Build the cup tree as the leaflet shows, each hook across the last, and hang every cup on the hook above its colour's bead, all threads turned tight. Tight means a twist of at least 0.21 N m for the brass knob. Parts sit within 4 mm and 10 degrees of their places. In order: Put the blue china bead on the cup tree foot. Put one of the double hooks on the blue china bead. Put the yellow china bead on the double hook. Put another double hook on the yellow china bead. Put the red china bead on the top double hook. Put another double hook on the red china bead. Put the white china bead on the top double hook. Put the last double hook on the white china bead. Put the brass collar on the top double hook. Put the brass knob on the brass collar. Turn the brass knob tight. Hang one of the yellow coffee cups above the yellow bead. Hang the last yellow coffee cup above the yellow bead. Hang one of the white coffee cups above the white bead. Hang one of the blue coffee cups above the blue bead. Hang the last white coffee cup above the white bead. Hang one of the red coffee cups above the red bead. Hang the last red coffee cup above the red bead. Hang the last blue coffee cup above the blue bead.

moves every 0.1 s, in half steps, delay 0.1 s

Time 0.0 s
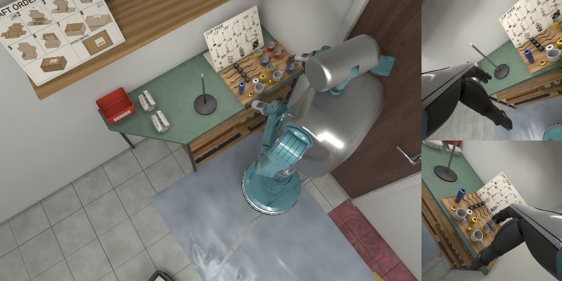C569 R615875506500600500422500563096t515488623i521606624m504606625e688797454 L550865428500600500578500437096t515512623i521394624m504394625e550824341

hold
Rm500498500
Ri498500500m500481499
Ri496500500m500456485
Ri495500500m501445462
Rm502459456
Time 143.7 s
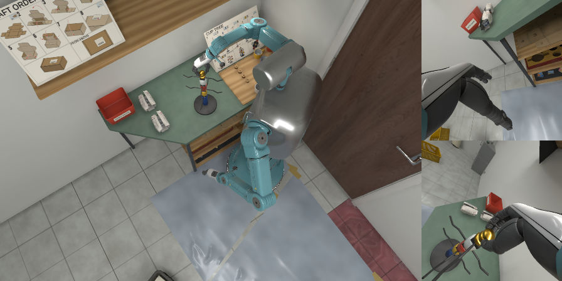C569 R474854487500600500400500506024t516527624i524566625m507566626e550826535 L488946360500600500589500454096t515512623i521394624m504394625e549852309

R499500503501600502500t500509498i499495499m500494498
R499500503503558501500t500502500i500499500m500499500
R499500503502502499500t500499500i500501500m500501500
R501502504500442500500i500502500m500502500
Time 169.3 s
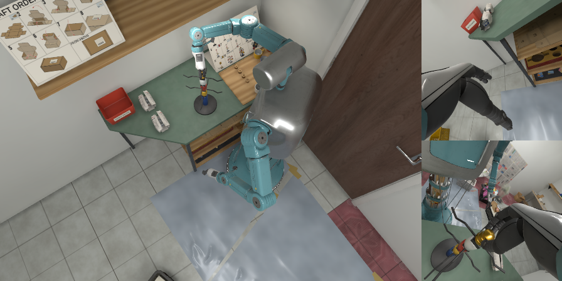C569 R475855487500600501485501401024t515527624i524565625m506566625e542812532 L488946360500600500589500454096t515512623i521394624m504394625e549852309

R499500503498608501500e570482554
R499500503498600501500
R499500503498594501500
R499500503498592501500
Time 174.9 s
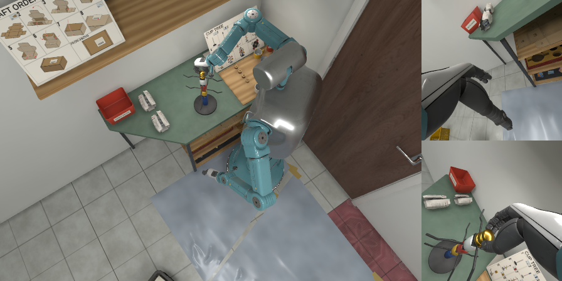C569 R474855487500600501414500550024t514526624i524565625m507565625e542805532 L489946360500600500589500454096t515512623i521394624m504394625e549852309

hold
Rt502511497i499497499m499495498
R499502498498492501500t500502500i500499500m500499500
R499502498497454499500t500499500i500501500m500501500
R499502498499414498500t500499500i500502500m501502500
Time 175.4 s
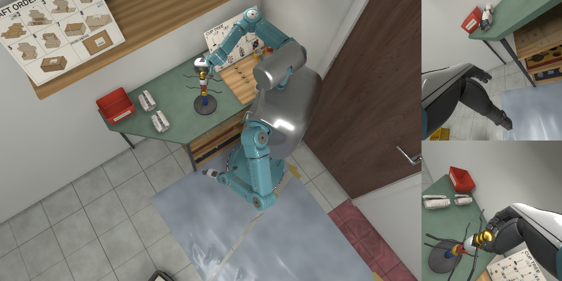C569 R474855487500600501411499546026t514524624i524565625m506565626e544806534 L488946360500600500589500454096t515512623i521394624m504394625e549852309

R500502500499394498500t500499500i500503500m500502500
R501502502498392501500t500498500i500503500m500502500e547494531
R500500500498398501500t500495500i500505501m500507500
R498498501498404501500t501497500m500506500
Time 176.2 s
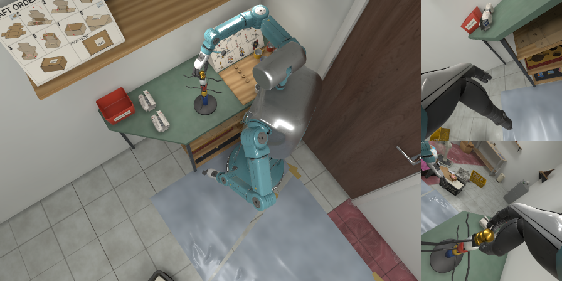C569 R474856488500600500439500421039t515520625i524573625m507574626e549809538 L488946360500600500589500454096t515512623i521394624m504394625e549852309

R501500497500392500500
R499500498500388500500e418502425
R500500500500386500500
R500500500501386502500
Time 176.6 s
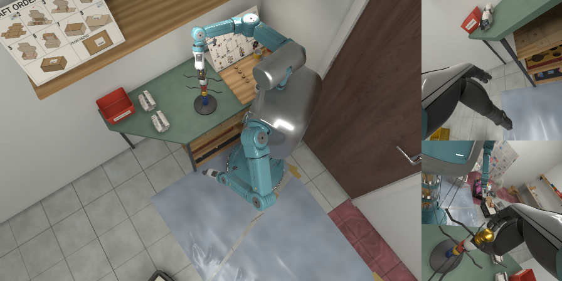C569 R474856487500600500512500401038t515520625i524573625m507574626e533811523 L488946360500600500589500454096t515512623i521394624m504394625e549852309

R500500500503394501500
R500498500503432501500
R500498500
hold
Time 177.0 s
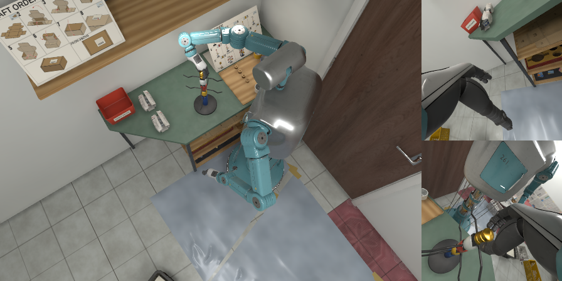C569 R474855487500600499567499425038t515521625i524573625m507574626e524809508 L488946359500600500589500454096t515512623i521394624m504394625e549852309

hold
R498500501502500499500
hold
R500500500
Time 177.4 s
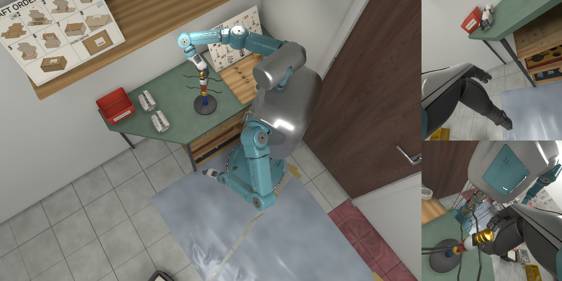C569 R474855487500600499567499426038t515521625i524573625m507574626e523809508 L488946360500600500589500454096t515512623i521394624m504394625e549852309

Rt500504500i500496501m500496500
R503500501t500505499i500499500m500497499
Rt500503500i500499500
Rt500505500i500494500m500495500
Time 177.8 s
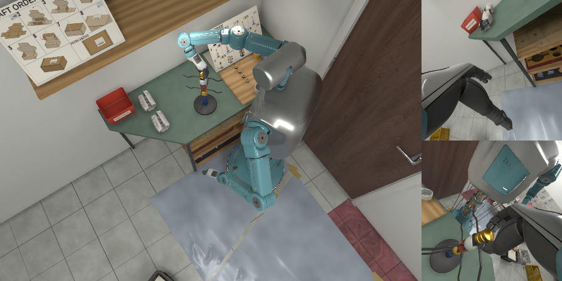C569 R474855487500600500567500426032t515524624i524571626m507571625e524809508 L488946360500600500589500454096t515512623i521394624m504394625e549852309

Ri500495500
Rt500499500i500494500m500496500
Rt500501500i500498500m500499500
Rt501508498i499496499m500497499
Rt501515496i499494498m500495498
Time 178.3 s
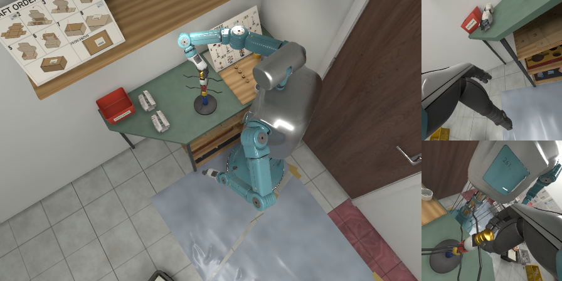C569 R474855487500600500567500426027t515525625i524567626m507567625e524809508 L488946360500600500589500454096t515512623i521394624m504394625e549852309

Rt502518495i499492497m499493497
hold
R500500500500512500500i499491498
R500500500500534500500t501516496e521500539
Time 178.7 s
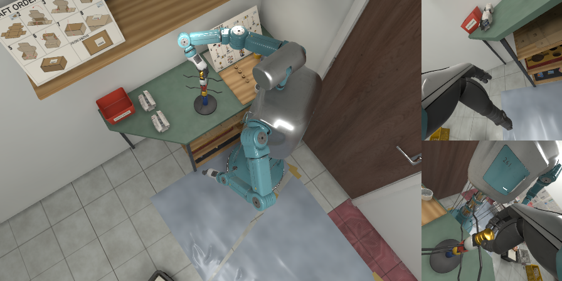C569 R474855487500600500565500424024t515527624i524566625m506566625e524810509 L488946360500600500589500454096t515512623i521394624m504394625e549852309

R500500500500544500500
R500500500500534500500
R500500500500524500500
R499500498500520500500
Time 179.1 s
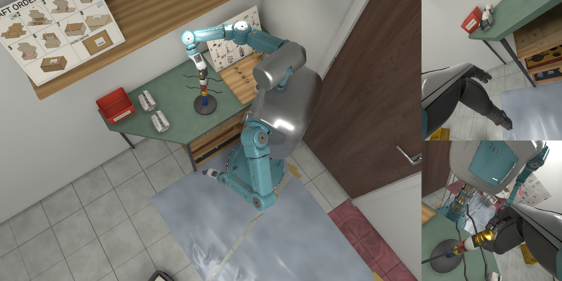C569 R474855487500600500544500410024t513527624i524566625m506566625e529810517 L488946360500600500589500454096t515512623i521394624m504394625e549852309

R499500498498520501500t504516496
R500500500498520501500
R500500500500528500500
R499500498500542500500
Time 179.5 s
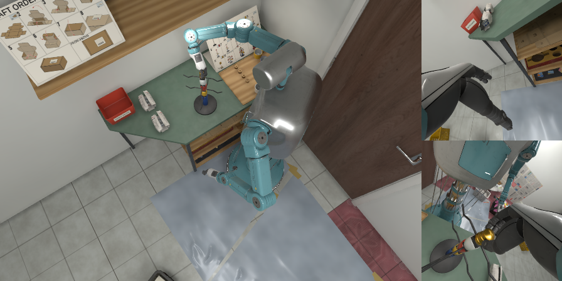C569 R474855487500600500529500404024t513527624i525566626m506566625e532811522 L488946360500600500589500454096t515512623i521394624m504394625e549852309

R500500500500544500500e537500540
R500500500500534500500
R499500498500524500500
R499500498498520501500t505516496
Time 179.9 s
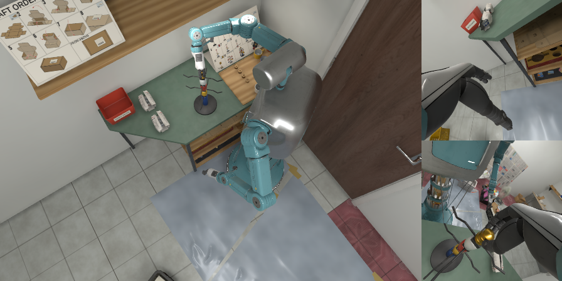C569 R474855487500600500503500400024t513527624i525566625m506566625e538811528 L488946360500600500589500454096t515512623i521394624m504394625e549852308

R500500500498520501500
R499500498500520500500
R500500500500496500500
hold
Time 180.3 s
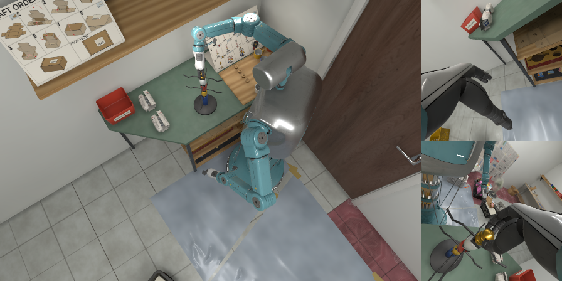C569 R474855487500600500495500400024t514527624i525566626m506566625e540812530 L489946360500600500589500454096t515512623i521394624m504394625e549852308

hold
hold
hold
R500500500500524500500
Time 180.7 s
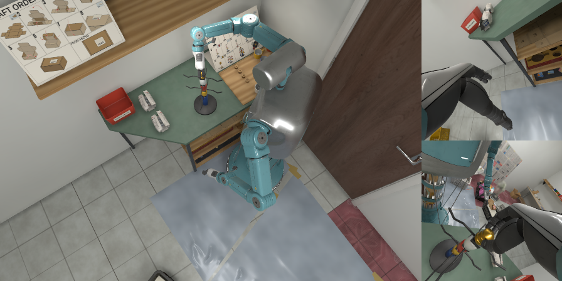C569 R474855487500600500498500400024t514527624i524566626m506565624e539812529 L488946360500600500589500454096t515512623i521394624m504394625e549852309

R500500500500546500500
R500500500500556500500
R500500500500552500500e540488531
R500500500498540501500t506516496i497491497m501494499
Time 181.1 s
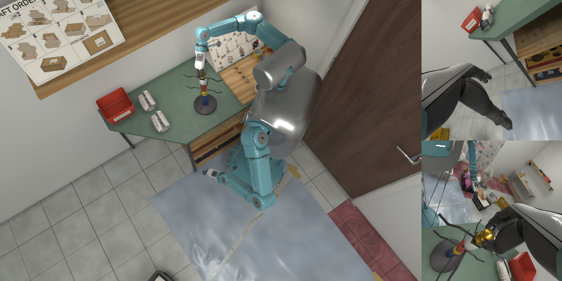C569 R474855487500600500464500407024t513527624i525566626m506566625e546811536 L489946360500600500589500454096t515512623i521394624m504394625e549852309

R500500500498528501500
R498500501500522500500
R498500501500520500500
R500500500500498500500
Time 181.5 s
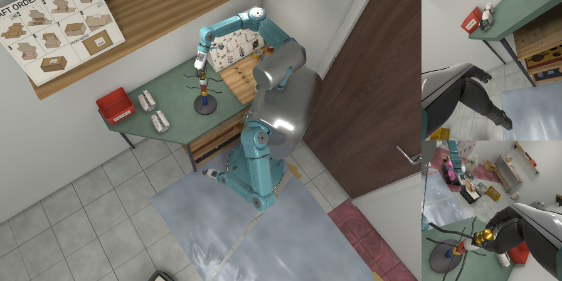C569 R474855487500600500448499414024t513527624i524566625m507566625e550810538 L488946360500600500589500454096t515512623i521394624m504394625e549852309

hold
Rt507516496
hold
hold
Rt505513497i499492498m500496498
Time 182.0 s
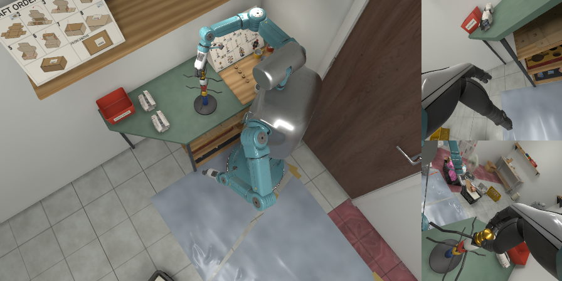C569 R474855487499600500452499412024t515527624i523566625m507566625e549810538 L488946360500600500589500454096t515512623i521394624m504394625e549852309

R502500499502492499500t502505499i500497499m500498499
R502502499502454499500t500499500i500501500m500501500
R500502500502412499500t500499500m500501500
R501502497499388498500t499498500i499501500m500502500
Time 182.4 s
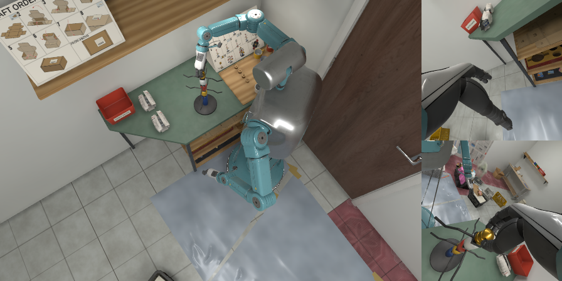C569 R474855487500600501482501402027t515525624i524568626m507567625e542812533 L488946360500600500589500454096t515512623i521394624m504394625e549852309

R499500498499384498500t499498500i500502500m500502500e413488407
R500500500500384500500t499495500i500505500m500505500
R500498500501390502500t500495500m500505500
R502498499502430499500t500497500
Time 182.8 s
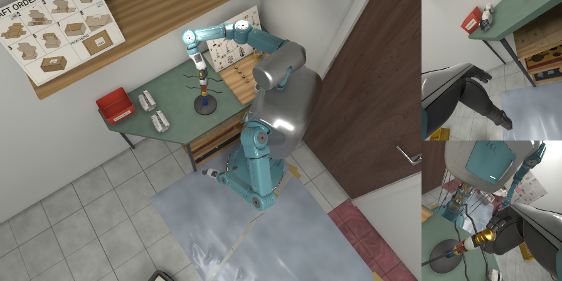C569 R474856487500600499559499420036t514521625i524572626m507572625e526810512 L488946360500600500589500454096t515512623i521394624m504394625e549852309

R502498499502472499500
hold
hold
hold
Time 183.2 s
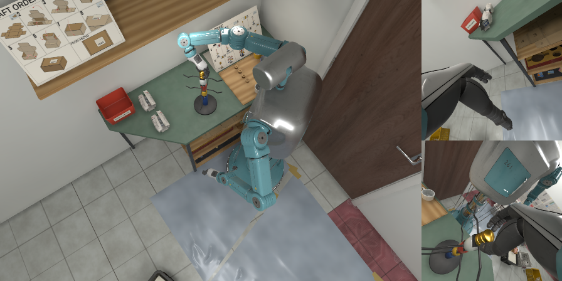C569 R475855487501600499569499428038t515520625i524573626m507573625e523809508 L489946360500600500589500454096t515512623i521394624m504394625e549852309

hold
R498500501t501504500i500497500m500497500
R497500502t501506499m500498499
Rt501515497i499493498m500493498
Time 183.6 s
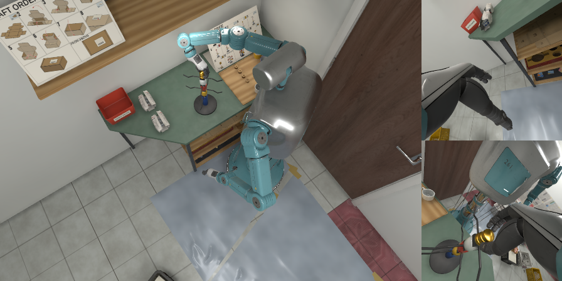C569 R474855487500600500569499428033t515523624i524571626m507571625e523809507 L488946360500600500589500454096t515512623i521394624m504394625e549852309

Rt500504500i500495500m500496500
Rt500497501i500496500m500497501
Rt500502500i500499500m500500501
Rt501516496i499494498m499495498
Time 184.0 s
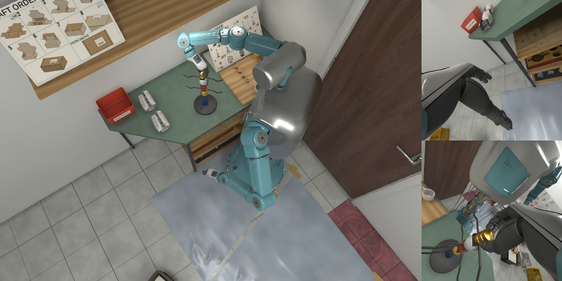C569 R474855487500600500569499428028t515525624i524568625m507568625e523809507 L489946360500600500589500454096t515512623i521394624m504394625e549852309

Rt503528491i499490497m499490496
Ri499489497
R500500500501502502500t503528490i498486496m500487495
R502500499501512502500t504529489i498484496m500486495
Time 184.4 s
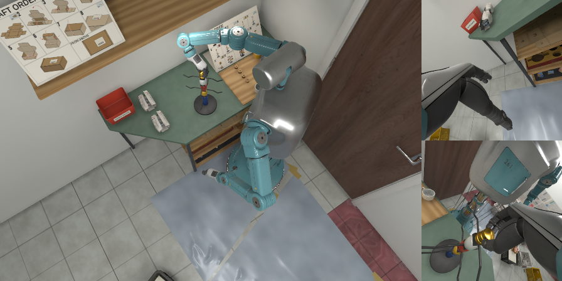C569 R474855487500600500569500427023t515529624i524568625m506567624e523809507 L488946360500600500589500454096t515512623i521394624m504394625e549852309

R502500499500522500500t504530488i498484495
R500500500499526498500
R499500498500528500500
R499500498500528500500
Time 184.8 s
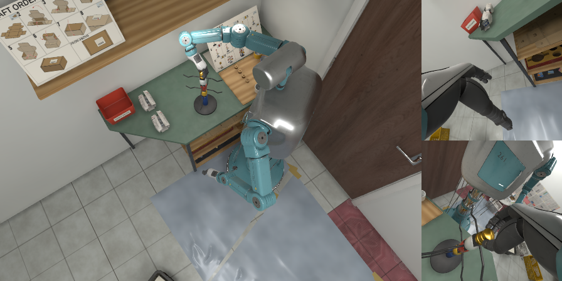C569 R474855488500600500555500417023t512529624i524566625m507567625e526810513 L488946360500600500589500454096t515512623i521394624m504394625e549852309

R499500498500528500500
R499500498500530500500t508531487m499485494e518500531
R499500498500528500500
R499500498498522501500t510531487
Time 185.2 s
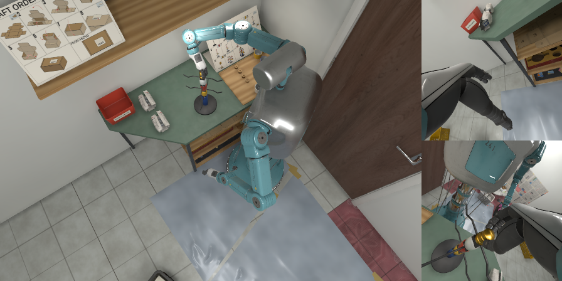C569 R474855488501600500538500407023t511529624i525566625m507567625e530811519 L489946360500600500589500454096t515512623i521394624m504394625e549852309

R496500498498514501500
R496500498500510500500
R499500498500510500500
R499500498500510500500
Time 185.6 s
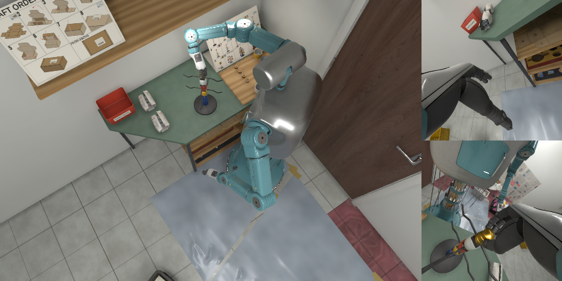C569 R474855488500600500530500404022t513529624i525566625m507566625e532811521 L488946360500600500589500454096t515512623i521394624m504394625e549852309

R499500498500510500500
R499500498500510500500t510531487i496485495
R499500498500510500500
R499500498500512500500
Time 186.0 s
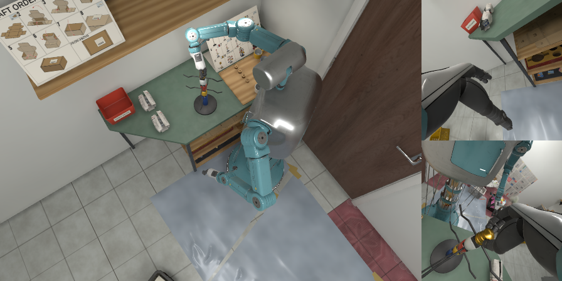C569 R474855488501600500523500403023t513529624i524566625m507566625e533812523 L488946360500600500589500454096t515512623i521394624m504394625e549852309

R499500498501512502500
R499500498501510502500t511531487
R499500498500510500500
R499500498500510500500
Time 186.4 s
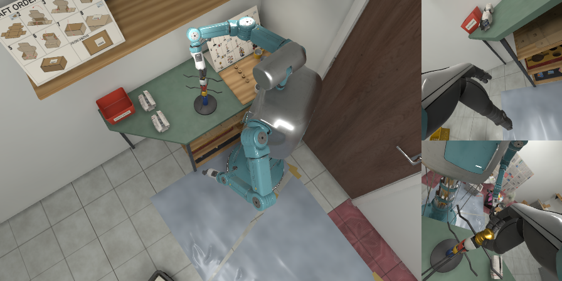C569 R474855488500600500516500401023t513529624i524566625m506566625e535812525 L488946360500600500589500454096t515512623i521394624m504394625e549852309

R499500498500510500500
R499500498500510500500
R499500498500510500500
R499500498500510500500
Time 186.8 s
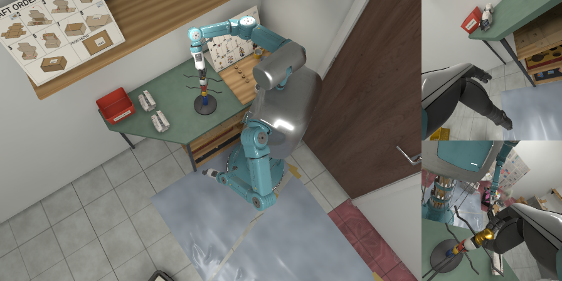C569 R474855488500600500510500401023t513529624i524566625m506566625e536812526 L488946360500600500589500454096t515512623i521394624m504394625e549852309

R499500498500512500500t512532487m499487495e509492510
R499500498500512500500
R499502498500510500500
R499502498500510500500
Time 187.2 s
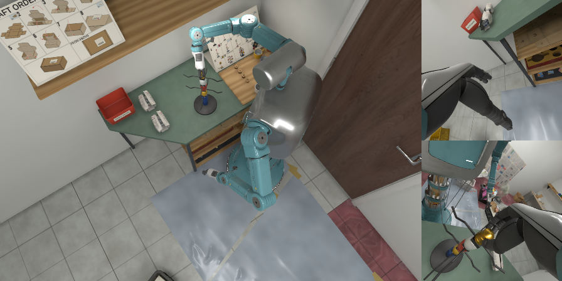C569 R474855488500600500503500400023t514528624i524566625m506566625e538811528 L488946360500600500589500454096t515512623i521394624m504394625e549852309

R499500498500510500500
R499500498500496500500
hold
hold
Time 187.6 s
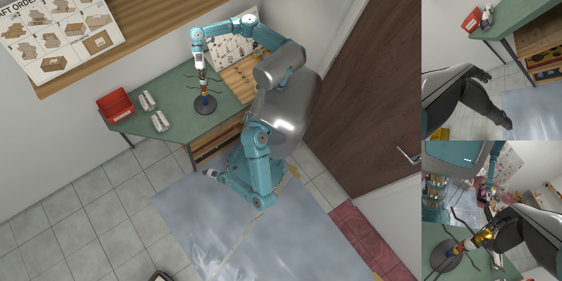C569 R474855488500600500504500400023t515528624i524567625m506565625e537811528 L488946360500600500589500454096t515512623i521394624m504394625e549852309

hold
hold
R500500500500510500500
R500500500500518500500
R500500500500524500500
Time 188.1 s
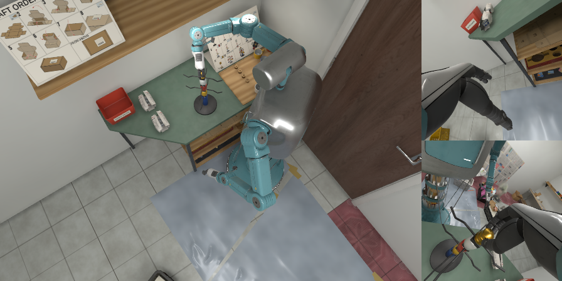C569 R474855488500600500498500400023t515528624i524567625m506565625e539811529 L488946360500600500589500454096t515512623i521394624m504394625e549852309

R499500498500522500500
R499500498500514500500
hold
hold
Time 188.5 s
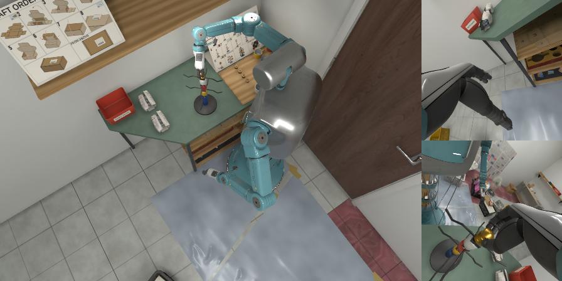C569 R474855488500600500489500401022t515528624i524567625m506565625e541812531 L488946360500600500589500454096t515512623i521394624m504394625e549852309

R499500498500502500500t508525491i498487496m500491497
Rt503509498i499496499m500497499
Rt500499500i500501500m500501500
Rt500499500i500502500m500501500
Rt501499500i500502500m500502500
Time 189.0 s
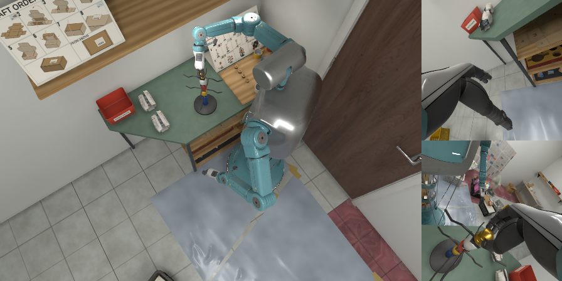C569 R474855487500600500488500401027t514525624i524568625m506566625e541812531 L488946360500600500589500454096t515512623i521394624m504394625e549852309

Rt501499500i500502500m500503500
Rt501495499i500505500m500505500
Ri500503500
Rt501497500i500501500
R501500502
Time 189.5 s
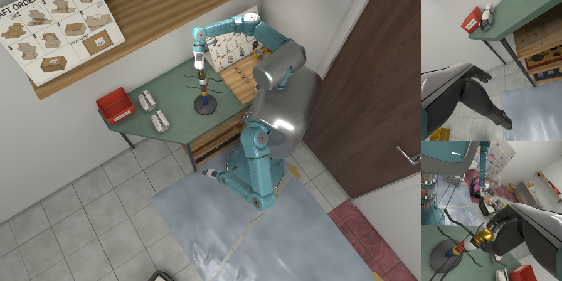C569 R474855487500600500488500401036t515521624i524572625m506571625e541812531 L488946360500600500589500454096t515512623i521394624m504394625e549852309

R501498502t500497500i500503500m500504500
R500490500t500496500i500505500m501506500
R500480500i500505500
R500470500
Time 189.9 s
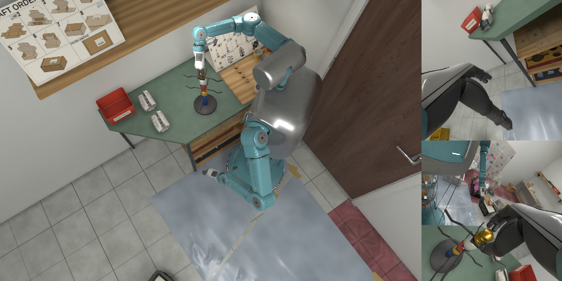C569 R474854487500600500488500401043t515518624i524575625m506576625e541811531 L488946360500600500589500454096t515512623i521394624m504394625e549852309

R500466500
R500468500
R500476500
hold
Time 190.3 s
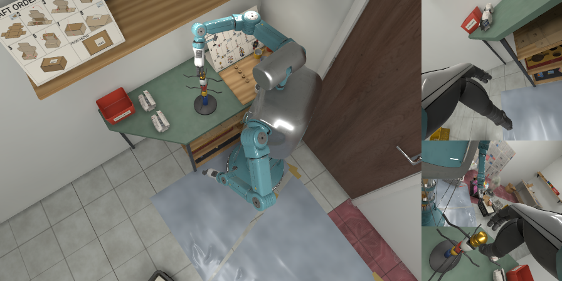C569 R474847488500600500488500401045t515517624i524577625m507578625e541808531 L488946360500600500589500454096t515512623i521394624m504394625e549852309

hold
R500500500
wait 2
R499496503496504501500t500494500i500506500m500505500
R500494507491508501500t500488500i500511500m500511500e512498511
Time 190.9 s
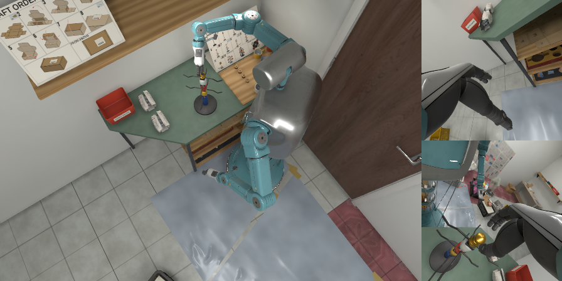C569 R474846488500600499487499401048t515516624i524578625m507579625e541808531 L488946360500600500589500454096t515512623i521394624m504394625e549852309

R503492519484512501500i500510500
R508494533479516502500i500506500
R515498550476518507500
R523502559475518510500
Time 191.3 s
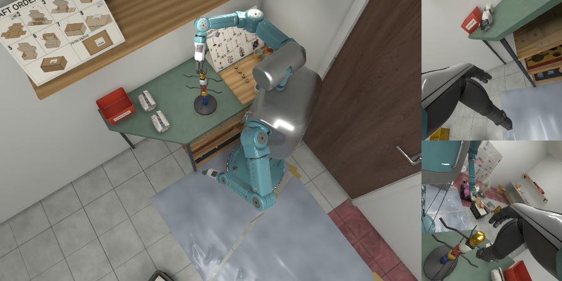C569 R475845493497599485477485404068t515505624i524588625m507588625e548811537 L488946360500600500589500454096t515512623i521394624m504394625e549852309

R537510562481512515500
R546518558490504521500
R539524551496498519500e565518529
R523526545500494514500
